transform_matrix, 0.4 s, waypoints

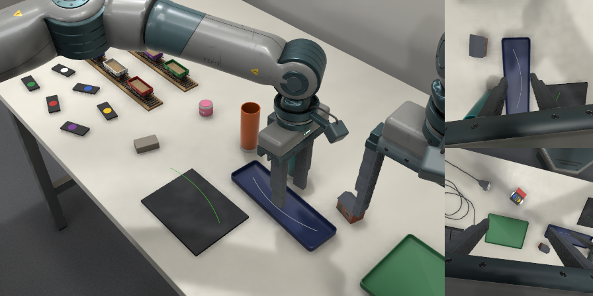R 579 -395 245, 0 0 -100, 0 100 0, 128. L 667 -157 69, 0 -4 -100, -100 1 0, 50. Camera 166 -479 737, 52 50 -69, 69 -72 -1
right matrix: -1.000 -0.001 -0.002 0.579 -0.001 1.000 0.001 -0.395 0.002 0.001 -1.000 0.245; gripper: 0.128
left matrix: -0.013 -1.000 0.001 0.667 -0.999 0.013 -0.040 -0.157 0.040 -0.001 -0.999 0.069; gripper: 0.050

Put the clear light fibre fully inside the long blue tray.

right matrix: -1.000 -0.001 -0.001 0.579 -0.001 1.000 0.001 -0.395 0.001 0.001 -1.000 0.245
left matrix: -0.018 -1.000 -0.003 0.667 -0.999 0.018 -0.044 -0.157 0.044 0.002 -0.999 0.115; gripper: 0.049
